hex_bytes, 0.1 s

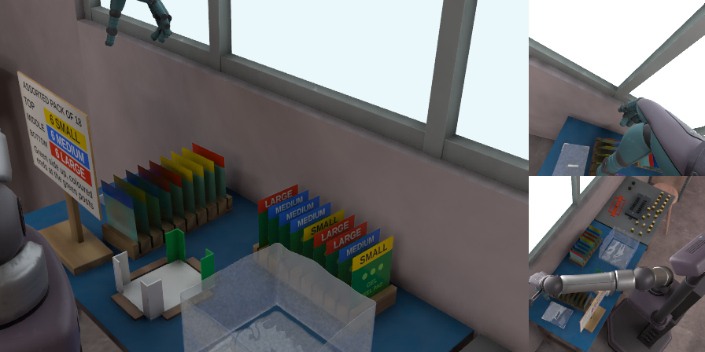R -247 360 1246, 0 100 0, 87 0 49, 87, tips 15 -12 123, 18 105 124, 4 75 120, -13 84 122, -27 93 107. Base. Camera 707, 0 48 88, 100 -1 0

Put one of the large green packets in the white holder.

80080080080080080040A8008008008008008008007F47B58017DD756809799705800800800
